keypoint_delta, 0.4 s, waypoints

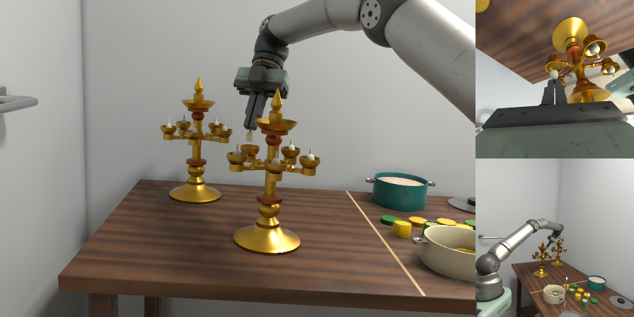R 36 139 936, -22 87 -45, 90 0 -43, 3. Base. Camera 376, 1 23 97, 100 -5 0

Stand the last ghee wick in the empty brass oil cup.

R501518500497500502505500498 B500500500
